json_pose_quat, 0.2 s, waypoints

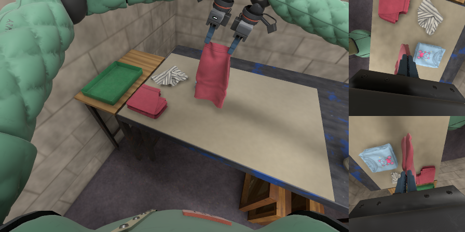R 753 -243 1184, 9 20 -97, -91 41 0, 5. L 796 -148 1208, 9 21 -97, 91 -42 -1, 3. Base. Head 0 52. Camera 142 -6 1521, 61 0 -79, 0 -100 0
{"right": {"position": [0.753, -0.243, 1.184], "rotation": [0.095, -0.538, 0.835, 0.060], "gripper": 0.005}, "left": {"position": [0.796, -0.148, 1.208], "rotation": [0.064, -0.837, -0.536, -0.094], "gripper": 0.003}, "base": [0.000, 0.000, 0.000], "head": [-0.001, 0.899]}

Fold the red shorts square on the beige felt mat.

{"right": {"position": [0.752, -0.243, 1.178], "rotation": [0.095, -0.539, 0.835, 0.060], "gripper": 0.000}, "left": {"position": [0.796, -0.147, 1.201], "rotation": [0.061, -0.837, -0.536, -0.091], "gripper": 0.006}}
